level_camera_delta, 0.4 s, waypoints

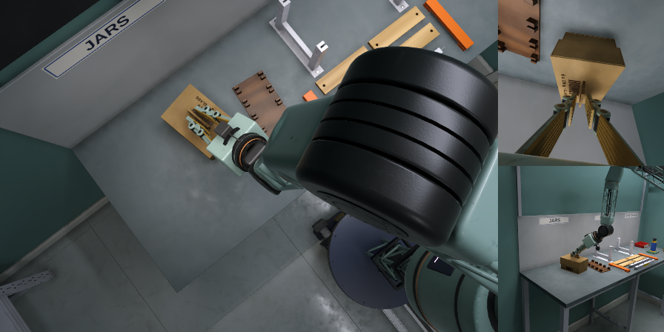R -137 966 234, -57 66 48, -64 0 -77, 24. Camera 1104, 0 99 10, 100 0 0

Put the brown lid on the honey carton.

R503455497500500500540
